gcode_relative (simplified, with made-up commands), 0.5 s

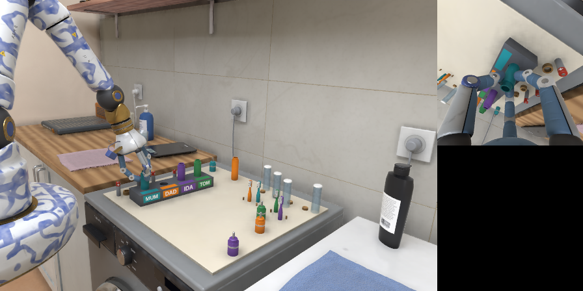R 453 83 85, 29 -15 -95, 7 99 -14, 20, tips 0 -19 146, 15 8 146, -16 8 146. Base. Camera -28 -754 441, 66 70 -26, 73 -68 3

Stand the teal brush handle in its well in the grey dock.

G91 G1 X0.0 Y0.0 Z0.0 A0.0 B0.0 C0.0 S24.5
M100 (thumb) 0.0 -13.9 4.9
M100 (index) 12.6 9.5 7.2
M100 (middle) -14.3 9.9 6.6
